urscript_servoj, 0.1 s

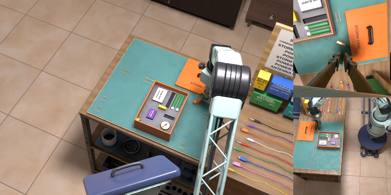R joints -1 37 98 -2 45 -55, 819 0 901, -1 -2 -100, 84 -55 1, 14. Torso joints 20. Base. Camera -346 174 2612, 54 6 -84, 18 -98 4
servoj([-0.0110, 0.6454, 1.7099, -0.0337, 0.7930, -0.9535])
rq_move(234)
set_torso([0.020])
set_base([0.000, 0.000, 0.0000])

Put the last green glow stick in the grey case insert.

servoj([-0.0425, 0.6312, 1.7079, -0.0483, 0.8143, -0.7497])
rq_move(243)
set_base([0.000, 0.000, -0.0002])
